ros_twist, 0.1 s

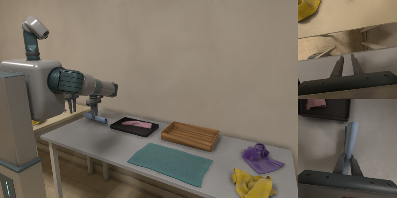R 627 151 875, 0 0 -100, -100 5 0, 23. L 614 391 888, -1 0 -100, 100 -2 -1, 29. Base. Camera -642 -1046 1532, 85 45 -28, 47 -88 1

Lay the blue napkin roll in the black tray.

right_twist: {linear: {x: 0.005, y: -0.121, z: 0.004}, angular: {x: 0.00, y: 0.00, z: 0.00}}
right_gripper: {position: 0.020}
left_twist: {linear: {x: -0.002, y: -0.084, z: 0.000}, angular: {x: 0.06, y: -0.04, z: -0.08}}
left_gripper: {position: 0.029}
cmd_vel: {linear: {x: 0.000, y: 0.000}, angular: {z: 0.00}}
